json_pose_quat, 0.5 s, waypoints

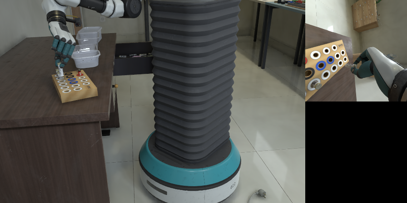R 635 -92 850, 48 1 -88, -4 100 -1, 2, tips 17 34 124, 16 58 125, 6 45 63, -10 43 56, -22 42 51. Base. Camera 1106 797 1141, -65 -63 -42, -68 73 -3
{"arm": {"position": [0.635, -0.092, 0.850], "rotation": [0.248, -0.020, 0.969, 0.001], "gripper": 0.002, "thumb": [0.017, 0.034, 0.124], "index": [0.016, 0.058, 0.125], "middle": [0.006, 0.045, 0.063], "ring": [-0.010, 0.043, 0.056], "little": [-0.022, 0.042, 0.051]}, "base": [0.000, 0.000, 0.000]}

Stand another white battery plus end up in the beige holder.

{"arm": {"position": [0.635, -0.085, 0.818], "rotation": [0.245, -0.022, 0.969, 0.004], "gripper": 0.000, "thumb": [0.017, 0.045, 0.121], "index": [0.018, 0.048, 0.121], "ring": [-0.011, 0.043, 0.056], "little": [-0.022, 0.042, 0.050]}, "base": [0.000, 0.000, 0.001]}
